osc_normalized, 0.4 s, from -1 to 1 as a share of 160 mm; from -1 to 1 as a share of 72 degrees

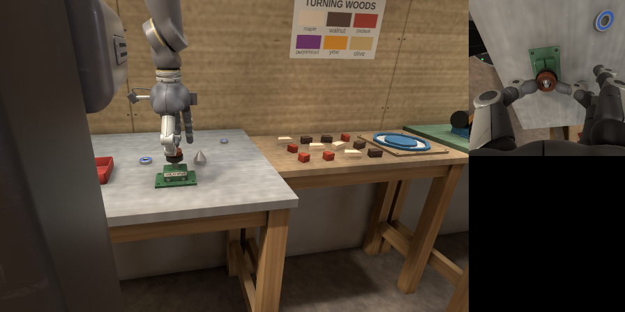R 449 -175 914, 1 0 -100, 97 -25 1, 30, tips 0 -28 159, 30 95 176, 0 25 161, -30 94 176. Camera -229 -138 1169, 88 -27 -38, -28 -96 2

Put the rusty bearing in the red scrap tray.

[0.000, -0.002, 0.027, -0.004, 0.002, -0.605, 0.80, 0.000, 0.000, 0.000, 0.000, 0.000, 0.000, 0.000, 0.000, 0.000, 0.000, 0.000, 0.000]
